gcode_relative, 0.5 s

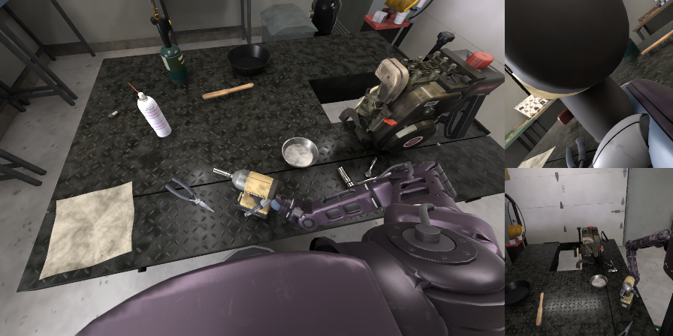R 312 -32 110, -1 100 -7, 99 2 11, 81, tips 13 -10 103, 18 87 105, 3 82 105, -11 83 103, -24 83 89. Base. Head -12 60. Camera 115 -17 638, 49 -10 -87, -21 -98 0

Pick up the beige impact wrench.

G91 G1 X0.0 Y0.0 Z0.0 A0.0 B0.0 C0.0 S60.5
M100 (middle) 1.1 -30.9 -12.0
M100 (ring) 1.6 -35.2 -9.7
M100 (little) 3.9 -33.8 0.6
